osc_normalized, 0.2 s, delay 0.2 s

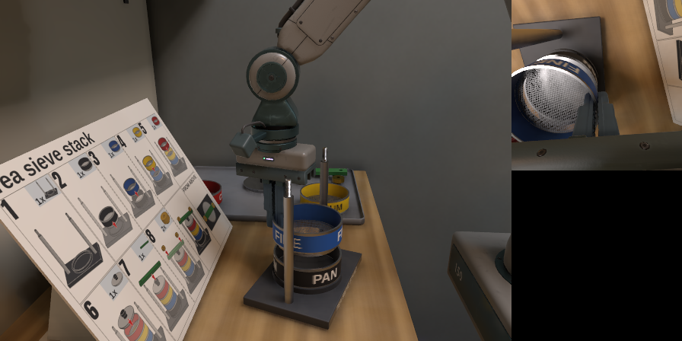R 464 -35 102, 0 0 -100, 95 -32 0, 3. Base. Camera 406 553 397, 14 -93 -34, -99 -14 -3

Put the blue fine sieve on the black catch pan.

[-0.001, 0.001, -0.054, 0.000, 0.000, 0.000, 1.00, 0.000, 0.000, 0.000]
